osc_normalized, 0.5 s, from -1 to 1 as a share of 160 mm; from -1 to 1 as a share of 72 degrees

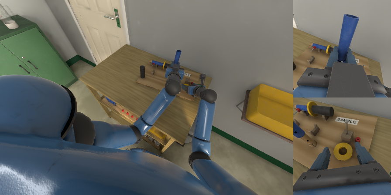R 661 -45 851, 70 41 -59, 51 -86 0, 71. L 655 80 997, 97 17 -19, 17 -98 0, 25. Base. Camera 95 28 1438, 51 22 -83, 40 -92 0

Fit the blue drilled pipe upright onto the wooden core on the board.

[0.000, 0.000, 0.000, 0.000, 0.000, 0.000, -0.52, 0.000, -0.002, -0.124, -0.002, 0.007, -0.018, 0.74, 0.000, 0.000, 0.000]
